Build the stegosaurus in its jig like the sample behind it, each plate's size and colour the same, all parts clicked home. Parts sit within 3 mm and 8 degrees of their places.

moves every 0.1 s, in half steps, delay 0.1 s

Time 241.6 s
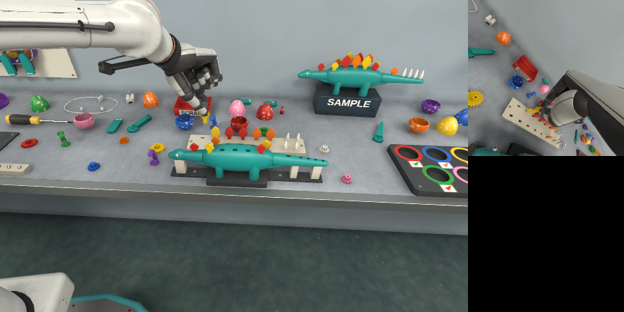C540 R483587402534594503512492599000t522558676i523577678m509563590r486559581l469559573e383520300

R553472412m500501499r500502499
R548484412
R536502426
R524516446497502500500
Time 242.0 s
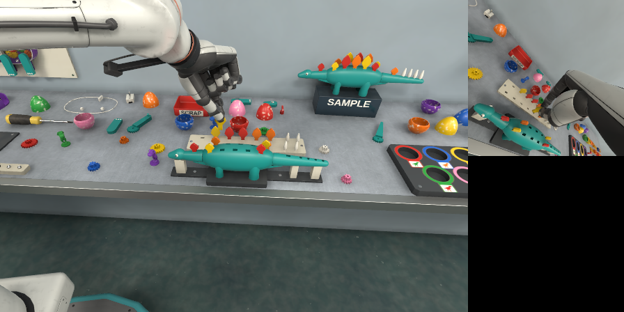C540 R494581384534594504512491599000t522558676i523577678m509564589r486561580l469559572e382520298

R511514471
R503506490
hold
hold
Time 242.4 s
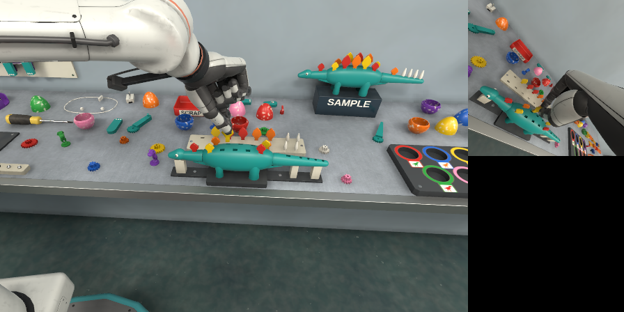C540 R496584379534594503513492599000t522558676i523577678m509564589r486561580l469559572e382520298

hold
R500500503501500502500
hold
R501504502
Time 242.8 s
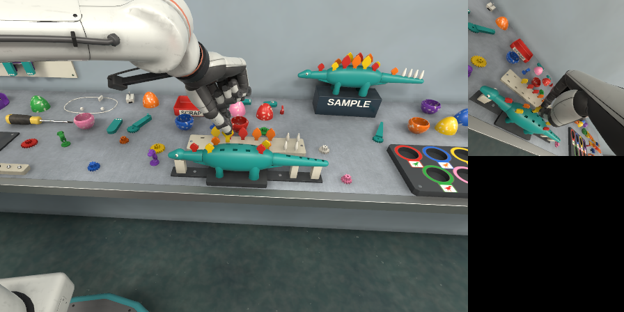C540 R496584379534594503513492599000t522558676i523577678m509564589r486561580l469559572e382520298

R500506500
R499508498
R497508500
R498508501
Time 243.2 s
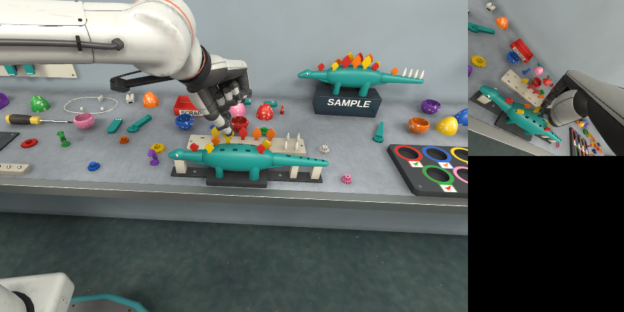C540 R497586379533594503513492599000t522558676i523577678m509564589r486561580l469559572e383520298

R500508500
R499510498
R499510498
R497508500
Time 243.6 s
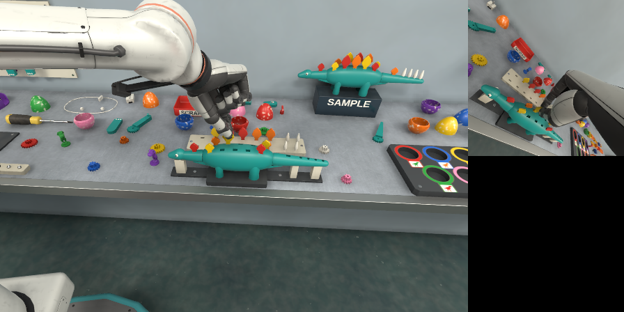C540 R497588379534594503513492599000t522558676i523577678m509564589r486561580l469559572e383520298

R498512501
R500514500
R500518500
hold
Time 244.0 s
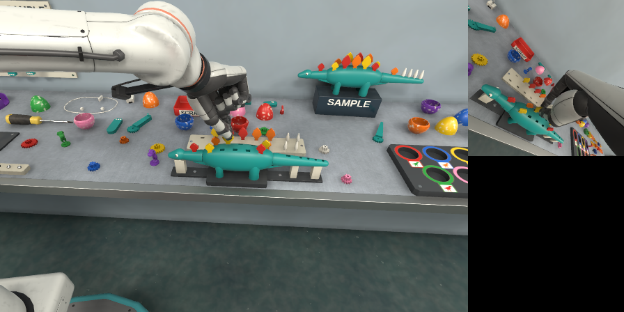C540 R497588379534594504513492599000t521558676i523577678m509564589r486561580l469559572e382520298

hold
R500508500t503523491i504476490
R498500501t501500500i500499500
R500498503t500499500i500501500
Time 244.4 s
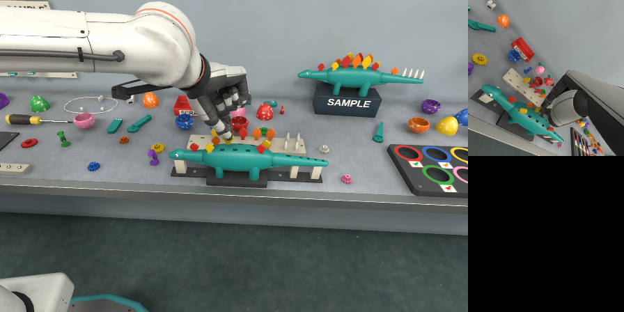C540 R496588379534594503513492599000t521557676i523577678m509564589r486561580l469559572e383520298

Rt500499500i500501500
R500498500t500499499i500502499
R500496500t500499499i500502499
R500490500t500497499i499504499
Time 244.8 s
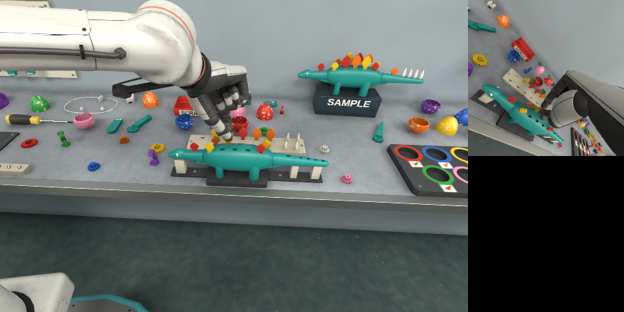C540 R497588379533594503513492599000t521554676i523579677m509564589r486561580l469559572e383520298

R498482501
R501468512i500501501
R508462527t500498501i500500501m500500503r500499502l500499502
R520480555i500500501m500498509r500499505l501497508
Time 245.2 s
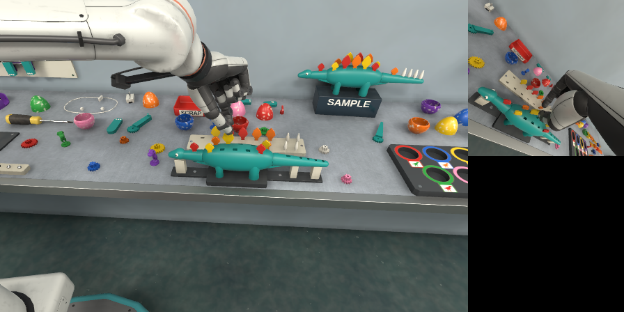C540 R498582382533594503513492599001t521551675i523582678m509564590r486561580l469559573e384520299

R530508581499498498500i500501500m500499506r500498505l500499506
R532536592m500499509r500497509l500499503
R525550587t501499500m500499507r500498507l501498504
R520562578m500499507r499501505l502498504
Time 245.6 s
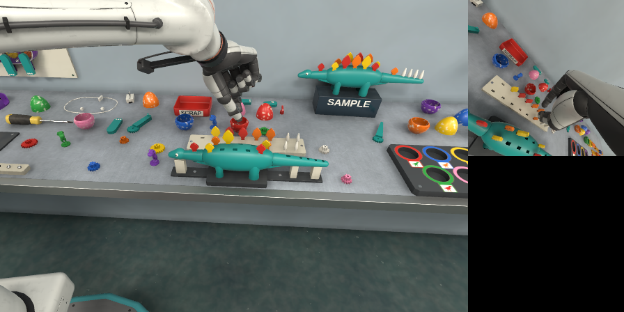C540 R504588400533594502512494599001t521550676i523583678m509562601r486557590l469556579e397523308

R517570570m500500503r500500503l501499504
R510568545m499500502
R503556520r500499502l500500502
R500532503m500500501
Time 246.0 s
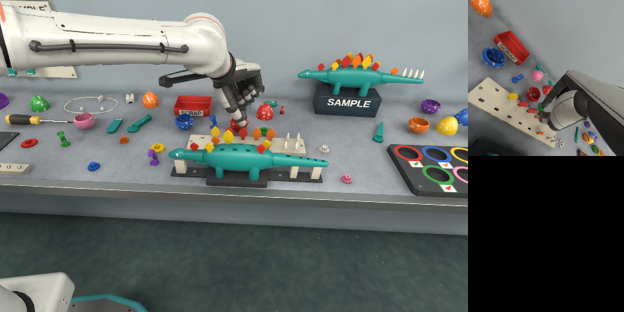C540 R507602411533594502512494599002t522549676i523583678m509562605r486557593l470555584e403526315

hold
R499500498
hold
R499502498
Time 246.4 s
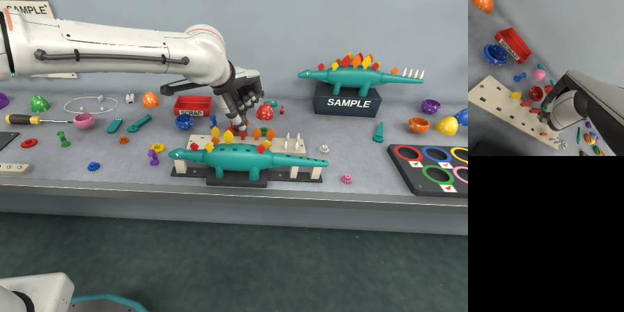C540 R507603411534594503512493599002t522549676i523583678m509562605r486557594l470555584e403526315

R499514498
R499524498
R499520498
hold
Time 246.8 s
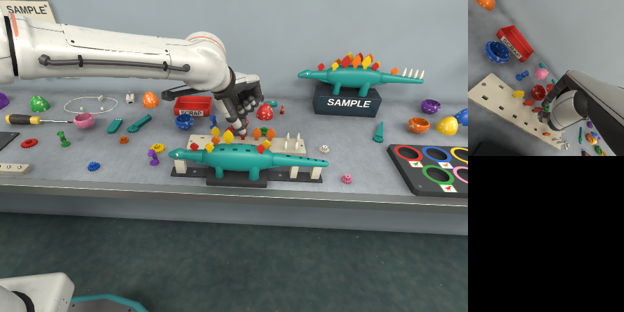C540 R507608411534594503512493599002t522549676i523583678m509562605r486557594l470555584e404526315

hold
Rt500501500i500498500
Rt500503500i500496500
hold
Rt500503500i500496500
